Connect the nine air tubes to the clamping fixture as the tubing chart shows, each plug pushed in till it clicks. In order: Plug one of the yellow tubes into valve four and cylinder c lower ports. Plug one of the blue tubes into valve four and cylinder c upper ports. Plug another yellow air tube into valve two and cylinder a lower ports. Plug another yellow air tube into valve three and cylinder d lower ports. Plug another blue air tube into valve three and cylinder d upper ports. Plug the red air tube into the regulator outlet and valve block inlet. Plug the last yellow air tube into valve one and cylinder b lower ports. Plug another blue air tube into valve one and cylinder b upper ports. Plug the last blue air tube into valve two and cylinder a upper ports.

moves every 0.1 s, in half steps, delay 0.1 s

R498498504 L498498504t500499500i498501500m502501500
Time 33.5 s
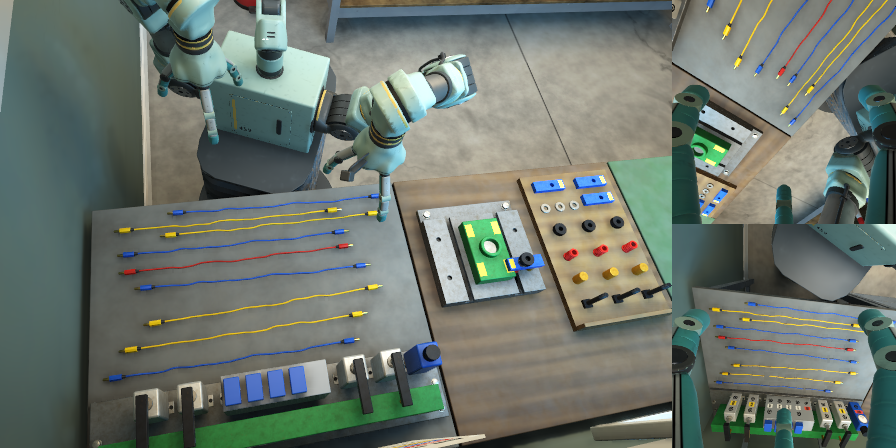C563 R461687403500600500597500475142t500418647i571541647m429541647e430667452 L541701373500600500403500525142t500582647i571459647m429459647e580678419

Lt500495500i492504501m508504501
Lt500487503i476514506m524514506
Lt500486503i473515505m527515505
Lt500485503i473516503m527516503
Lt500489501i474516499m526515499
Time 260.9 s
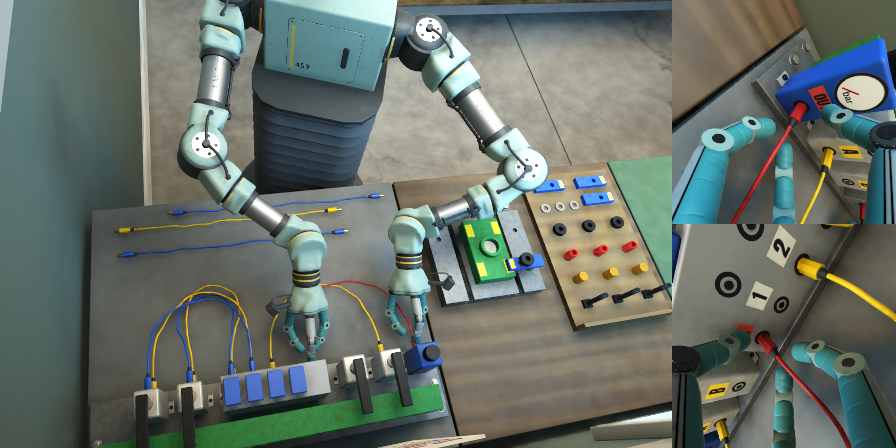C563 R517770305508561421494579560037t500455647i515509647m485509647e459711392 L576771315508552415505415448038t500547647i515491647m486492647e630712391

Rt500499500
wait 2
R495484513503502499500 L495484511504498502500
R489464526507504499500 L491462527508496501500
R472442542514510497500 L482440542516488504500e498464490
R452428554521518496500 L470426557522480509500e485448479
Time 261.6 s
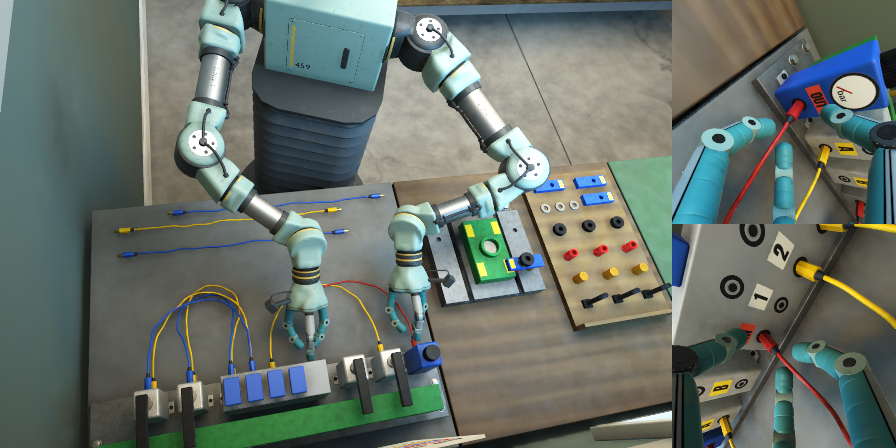C563 R516767307507563422495578562039t500453647i515509647m485509647e457710392 L575768317509555417507416446038t500547647i515491647m486492647e631711391

R430428560526526494500e446424504 L459426563527474513500e467448469
R413438559529530493500 L450436564531468515500
R401450556530534491500 L447450560531466515500
R395462554530536491500 L445460559528464516500
R391470554528538490500 L443468559525462517500
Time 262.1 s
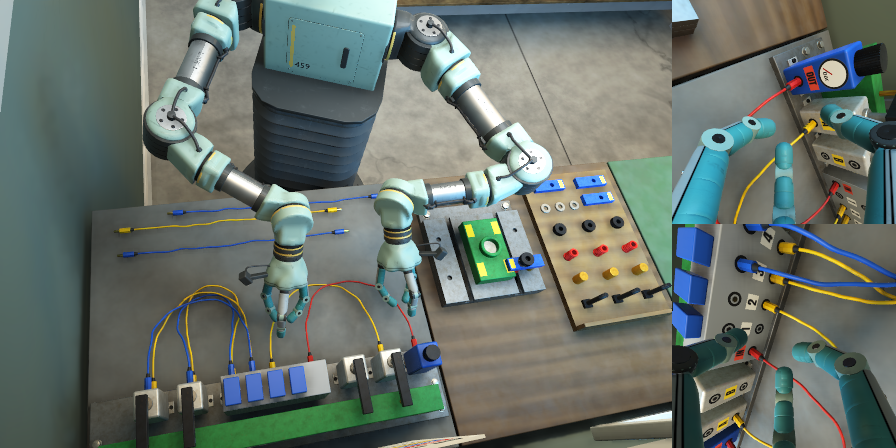C563 R500755318497576435512565575039t500453647i515509647m485509647e445695393 L567756329518571432527430434038t500547647i515491647m486492647e625701385

R388474555526538489500 L441472558525462517500
R384478556524538488500 L440478560525460517500
R383482557524538488500 L440480562523460518500
R383486557522538488500 L440482566521460517500
R386486561522538488500 L440482566521460517500
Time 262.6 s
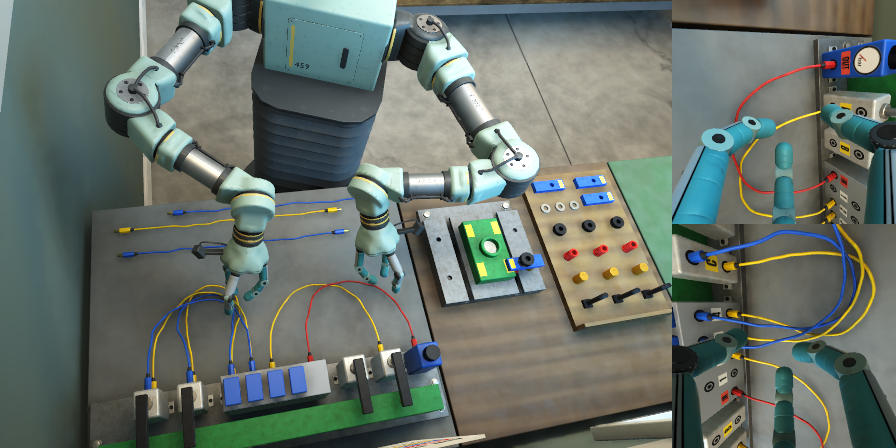C563 R476751330488587452538549579039t500453647i515509647m485509647e430687399 L555752342524584451553446435038t500547647i515491647m486492647e611691378

R386488561520538489500 L441484569520458519500
R387488563520540489500 L440486570518458518500
R387490563518540488500 L442486571516458520500
R390490567516540487500 L442486571514458519500
R392488566514542486500 L447486571512456518500
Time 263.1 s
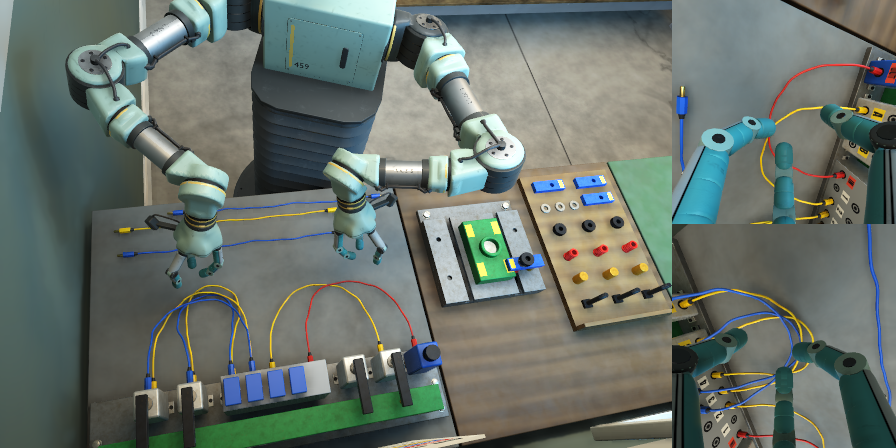C563 R452749343485594468563534570039t500453647i515509647m485509647e414682409 L543750356524592469577463448038t500547647i515491647m486492647e598681375

R399490566514542486500 L450488568512456518500
R407490561512544488500 L454488563508456516500
R420492556507544488500e458488550 L462490556506456518500
R442492541505540489500 L472492542501460513500
R465494527501532492500 L484494528500468511500
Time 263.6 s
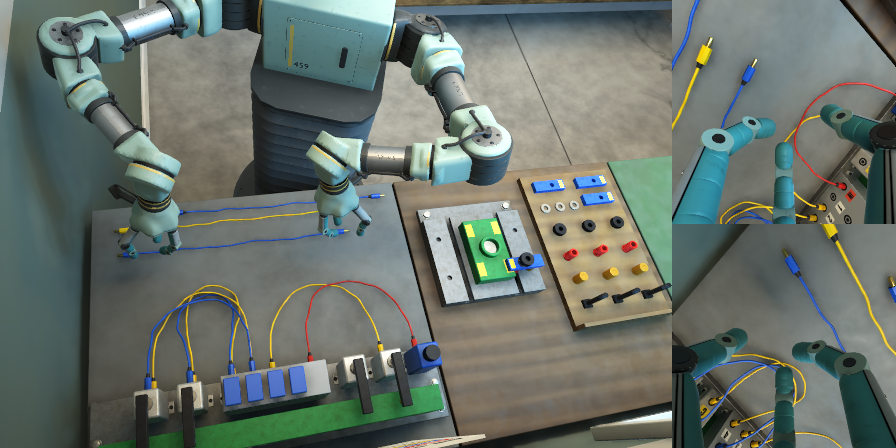C563 R432748355486597480584522549039t500453647i515509647m485509647e400680423 L532748369520596482594476474038t500547647i515491647m486492647e589674374

R486494514500520496500 L494496515499478508500
R495496507
R501496503500504500500
hold
hold
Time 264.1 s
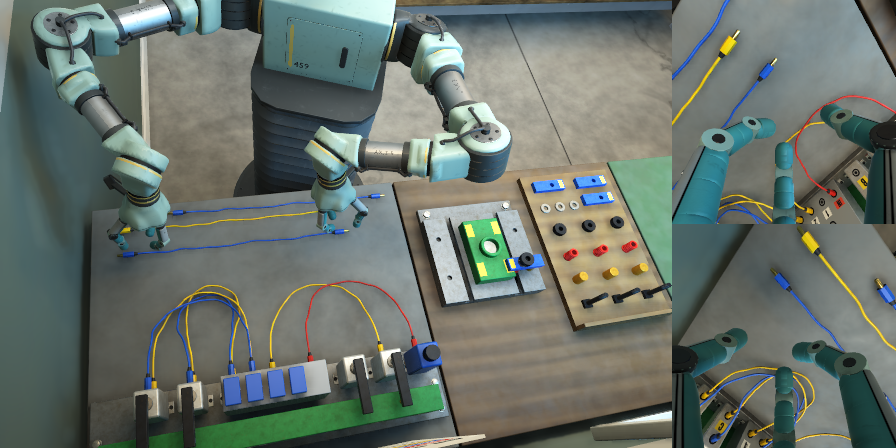C563 R429748358487598482590519539039t500453647i515509647m485509647e398678426 L531747372518597484597480486038t500547647i515491647m486492647e588672375

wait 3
R506498502 L506498502
hold
R506498502
R504496502
hold
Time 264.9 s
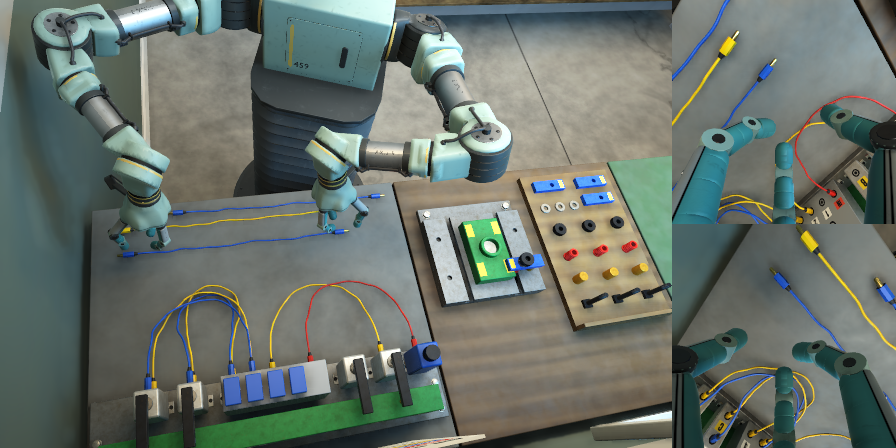C563 R429748358487598482590519539039t500453647i515509647m485509647e398678426 L531747372518597484597480486038t500547647i515491647m486492647e588672375

hold
B499500500
B491501502
B477504504
B467505506
B468505505
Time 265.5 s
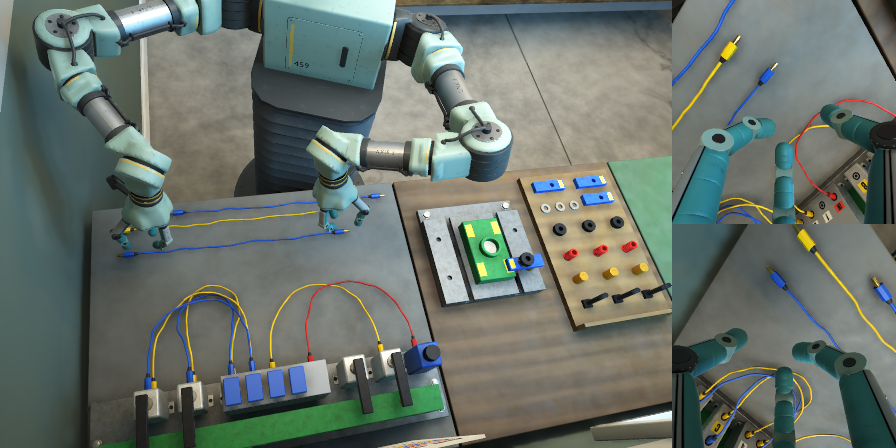C563 R431749359488598483590518540039t500453647i515509647m485509647e399678429 L532748374518597485597480486038t500547647i515491647m486492647e590671379

B479503504
hold
hold
hold
hold
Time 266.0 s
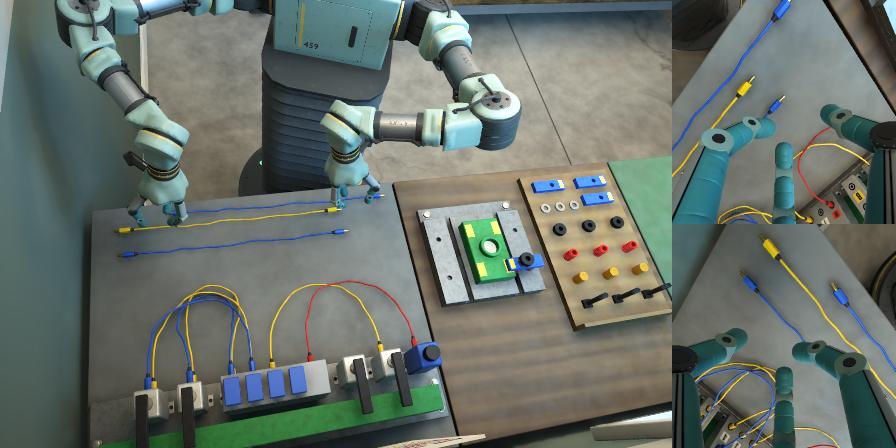C563 R436747370487597482589519540039t500453647i515509647m485509647e404679436 L538747386518597484597480488038t500547647i515491647m486492647e594672389

hold
hold
hold
hold
hold
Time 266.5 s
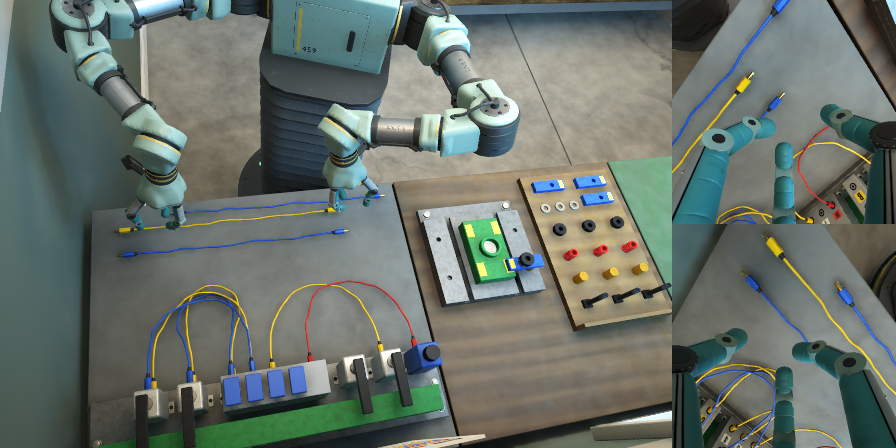C563 R436747369487597481589519540039t500453647i515509647m485509647e403678437 L537747386518597484597480488038t500547647i515491647m486492647e594671388

hold
hold
hold
R500496506 L501498507
R480504511503504499500 L489508515503494503500
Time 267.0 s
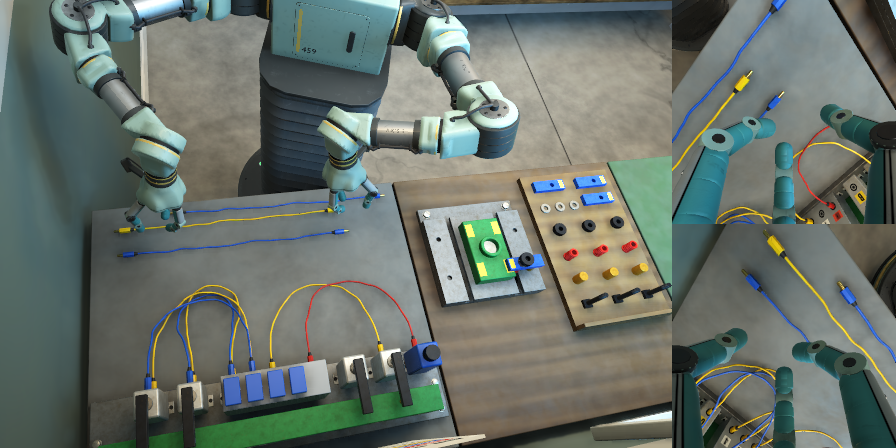C563 R436748368487598482589519541039t500453647i515509647m485509647e403678436 L537748384518597484597480488038t500547647i515491647m486492647e594672388

R456512518506510496500 L474522526506488507500
R427526530509518493500 L460538540510478513500
R408538538513524490500 L452550547513472516500
R408552540516530487500 L457556545514468519500
R418560535517532485500 L468556536514468519500
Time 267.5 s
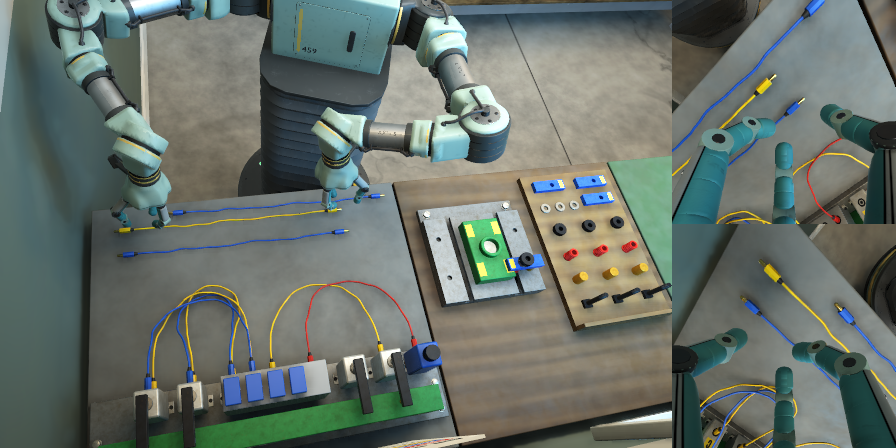C563 R426752372489599487593514534039t500453647i515509647m485509647e399681441 L531753390514599491599486497038t500547647i515491647m486492647e590675387

R447556523516530487500 L482546523511472515500
R470544514512524492500 L494534510510478513500
R489524506506514496500 L500518504
R498510504 L503508503502494505500
hold
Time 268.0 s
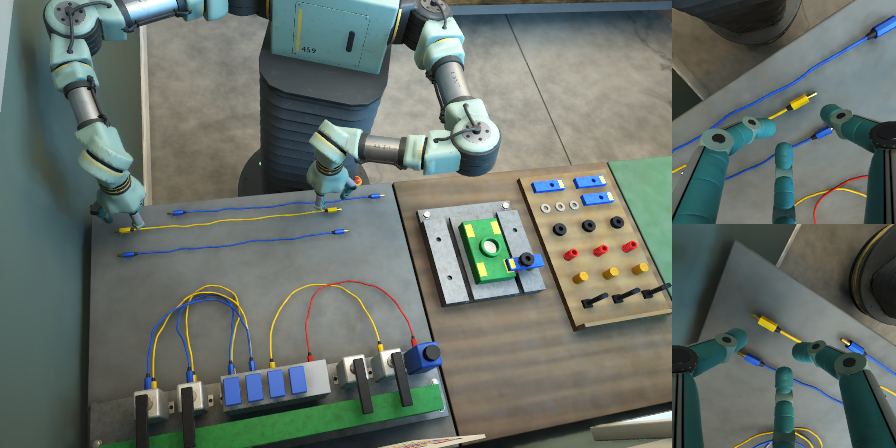C563 R414763377496600499599504516039t500453647i515509647m485509647e396687444 L527763395504600500599496515038t500547647i515491647m486492647e591685386

hold
hold
L502498501
R502510501 L503510499
R502530501 L503534499500502500500
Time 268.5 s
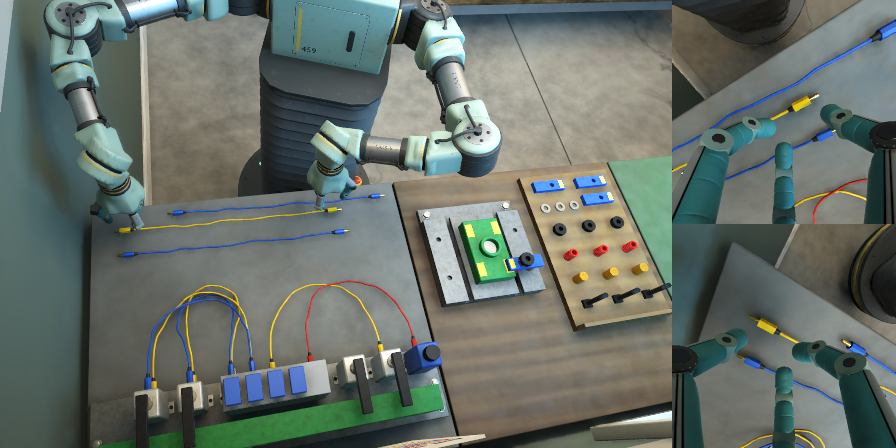C563 R414763377497600499599504516039t500453647i515509647m485509647e396688444 L526763395503600500599497515038t500547647i515491647m486492647e592685386

R502548501502500501500 L503554499
R502554501 L501560498e495562496
R502546501 L501552498500502500500
R504532502 L503540499
R504518502 L502526501
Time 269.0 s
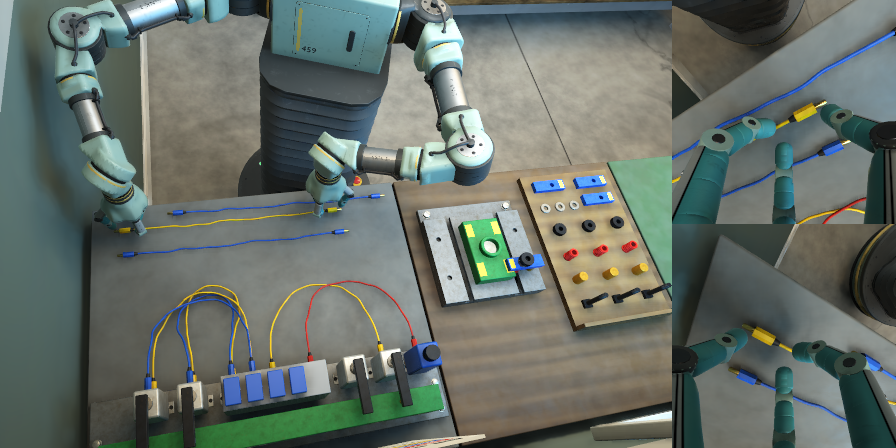C563 R414772377496600500599504516039t500453647i515509647m485509647e397692442 L526772394504600500599496514038t500547647i515491647m486492647e591694385

R504508502 L503516503
L501508503
R501498503
Lt500499499
hold
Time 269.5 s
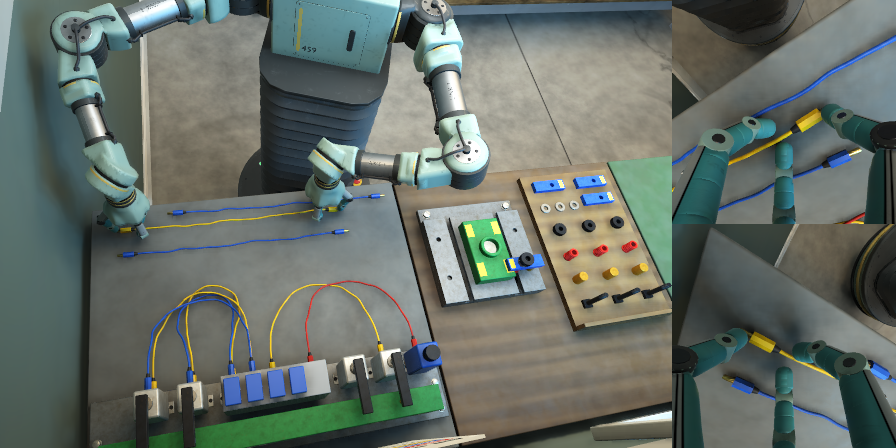C563 R414775377496600500599504516039t500453647i515509647m485509647e397694442 L526776394504600500599496514038t500548647i515491647m486492647e591697385

Lt500498499
Lt500498499
Lt500498500
Lt500501501m501501500
Lt500500502i493504500m506503500
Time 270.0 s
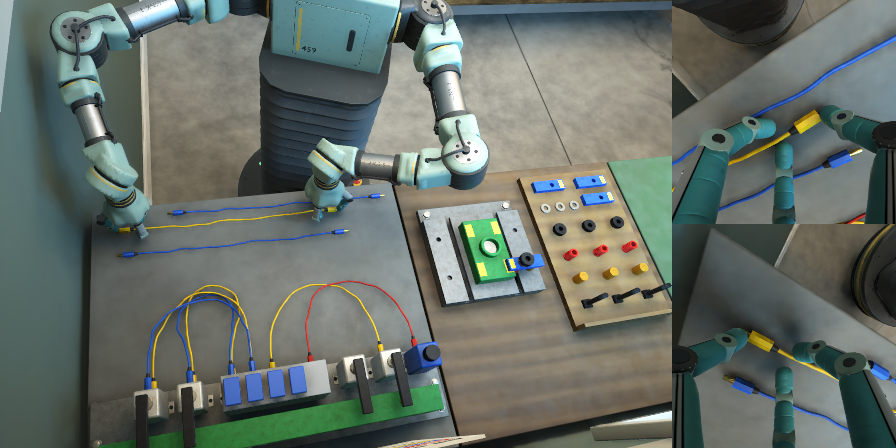C563 R414775377496600500599504516039t500453647i515509647m485509647e397694442 L526777394504600500599496514037t500546646i515491647m486492647e591697385

Lt500501502
Lt500501502m505503500
Lt500502500i497502499
hold
Lt500501498
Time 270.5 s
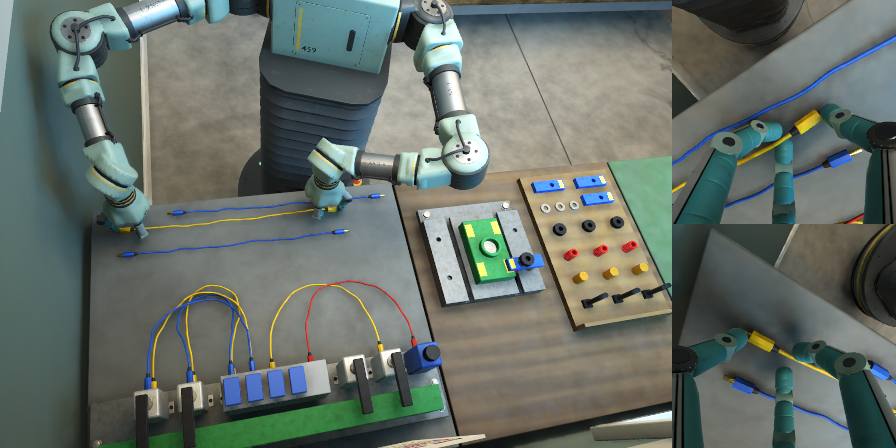C563 R414775377496600500599504516039t500453647i515509647m485509647e397694442 L526776394504600500599496514029t500547648i509495647m491495647e591697385

Lt500500497
Lt500499497
Lt500499500
hold
hold
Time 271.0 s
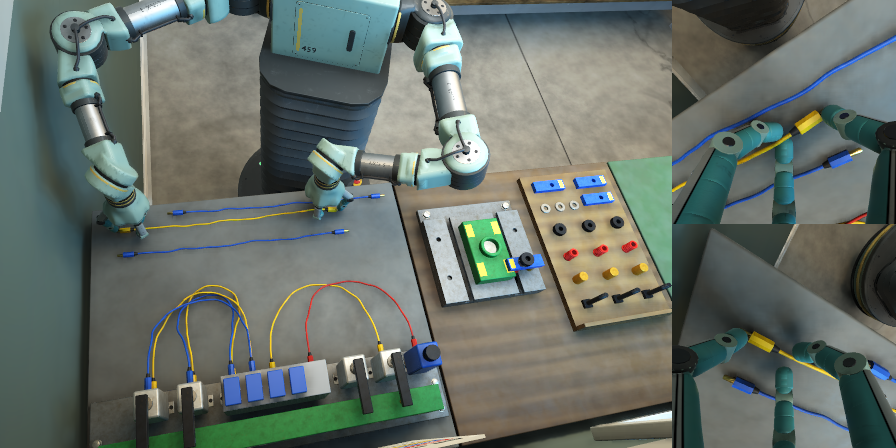C563 R414775377496600500599504516039t500453647i515509647m485509647e397694442 L526777394504600500599496514028t500547645i509495647m491495647e591697385

R504502502500502500500 L499498502502500484500
R504508502498504499500 L497496501504500469500
R504510502 L493496501505500457500
R502508501 L493496501506500455500
L496496500504500465500
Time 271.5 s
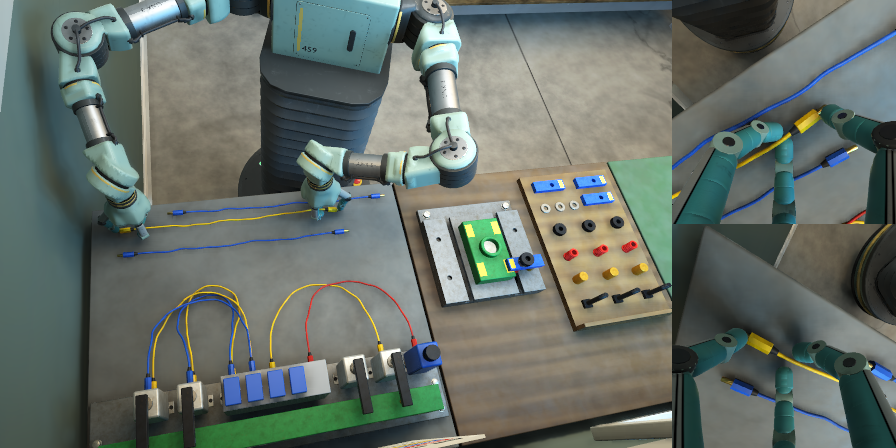C563 R414776377496600499599504514039t500453647i515509647m485509647e397694442 L526777394517599502598483514028t500547646i509495647m491495647e581694384

hold
L504496502
hold
R503498503
R501498503t500501500
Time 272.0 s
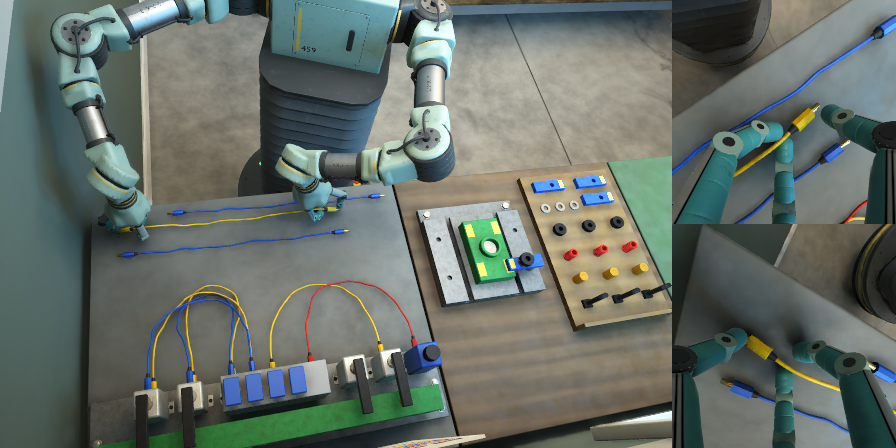C563 R414777377496600499599504514039t500453647i515509647m485509647e397695442 L526776394532595504594468513028t500547646i509495647m491495647e571691385

hold
Rt500501500
Rm502499500
Ri493496500m506496500
hold
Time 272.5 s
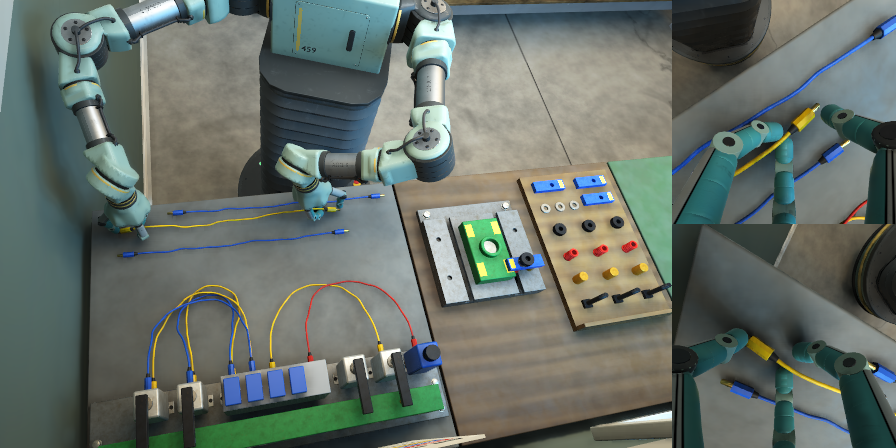C563 R414777377497600499599504514038t500454647i515509647m485509647e397695442 L526776394532595504594468513028t500547646i509495647m491495647e571691385

Rt500499500
hold
hold
Rt500499500
hold
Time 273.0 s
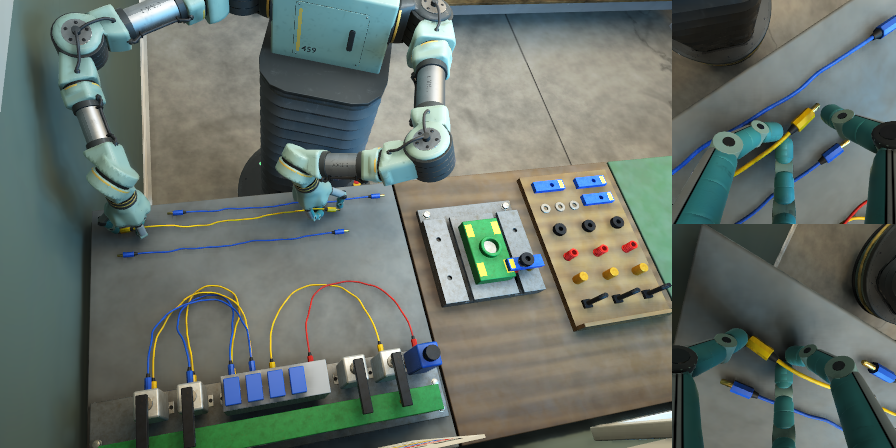C563 R414777377497600499599504514029t500453646i509505647m491505647e397695442 L526776394532595504594468513028t500547646i509495647m491495647e571691385

hold
hold
R506496502498500514500
R507496503496500531500t500501500
R510494502494500545500
R510494502493500547500e533476457
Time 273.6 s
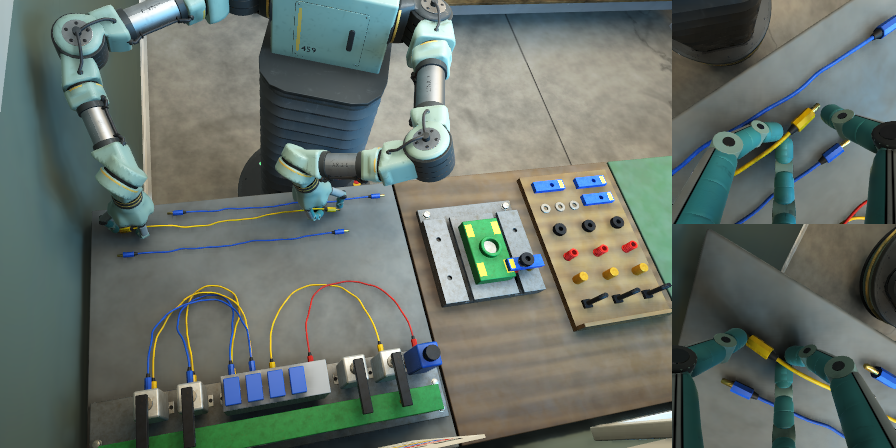C563 R414777377487599498598513514029t500453646i508505647m491505647e398694441 L526776394532595504594468513028t500547646i509495647m491495647e571691385

R508494501494500534500t500499500e528482464
Rt500499500e518490477
hold
hold
hold
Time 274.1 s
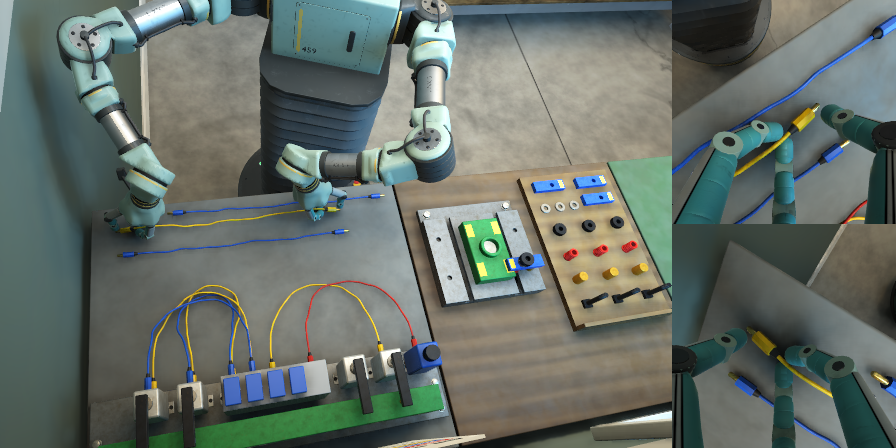C563 R415776377469595495594532513029t500453646i508505647m491505647e402690436 L526776394532595504594468513028t500547646i509495647m491495647e571691385

hold
hold
R507496503498500516500t500505500i495497500m505498500 L499498502502500484500t500495500i496503500m505503500
R511496505495500533500 L496498500505500467500
R514494504494500545500i495497499m505497499 L489496500507500457500i495503500
